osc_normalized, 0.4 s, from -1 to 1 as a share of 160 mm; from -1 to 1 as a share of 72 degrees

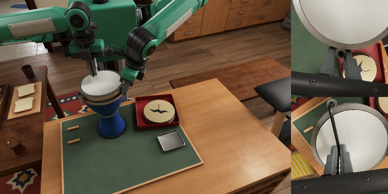R 462 -59 321, 1 1 -100, 22 98 1, 4. L 530 49 270, -17 -31 -94, -88 47 1, 18. Base. Camera 1113 7 753, -72 14 -68, 23 97 -4

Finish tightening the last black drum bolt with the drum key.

[-0.026, -0.065, -0.001, 0.004, 0.005, -0.119, 1.00, 0.000, 0.000, 0.000, 0.000, 0.000, 0.000, 1.00, 0.000, 0.000, 0.000]
